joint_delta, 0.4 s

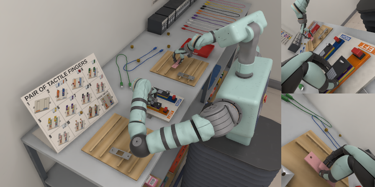R joints 34 91 -34 128 68 -71 86, 461 -340 906, 3 0 -100, 99 -10 3, 15, tips 13 25 104, 18 52 105, 4 53 105. L joints 58 46 -44 111 108 -83 0, 434 56 902, 1 -1 -100, -2 100 -1, 29, tips 13 -18 104, 18 -60 105, 3 -61 105. Torso joints 216. Base. Camera 15 927 1847, 36 -64 -68, -87 -50 1

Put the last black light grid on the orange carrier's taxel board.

R500500500500500500500485t502514496i499490497m500496499 L487497502500487510490485t502486497i499510498m500504499 B500500500
